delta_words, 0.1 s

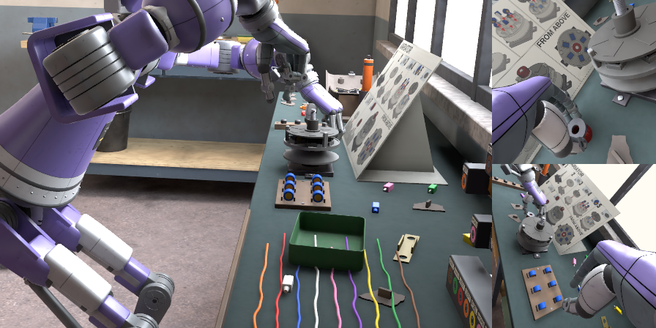R 63 187 1067, 0 100 0, 81 0 58, 10, tips 15 29 125, 16 64 125, 6 44 75, -10 40 66. L 195 369 1452, 0 100 0, -83 0 56, 27, tips 15 -24 124, 23 -66 125, 6 -67 126, -10 -43 55. Base. Camera 400, 1 29 96, 100 -2 0

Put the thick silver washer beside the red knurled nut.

R open 1t500501499i500501500m500499499r500500501 L down 7 tipaway 0 close 15t501488497i499506499m500507498r500500500 B500500500
